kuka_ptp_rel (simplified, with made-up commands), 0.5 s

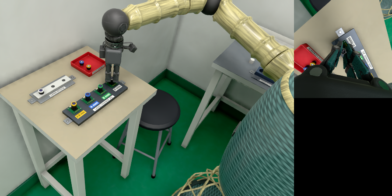R joints 100 23 87 101 99 89 -142, 691 75 855, 0 0 -100, -65 76 0, 13. Torso joints 453. Base. Camera 230 625 1480, 33 -63 -71, -80 -59 15

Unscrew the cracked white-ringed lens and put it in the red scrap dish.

PTP_REL {A1 -0.72, A2 0.02, A3 0.97, A4 -0.08, A5 -0.66, A6 0.79, A7 -12.01}
GRIP(8.8)
SET_torso({t1 -1.0})
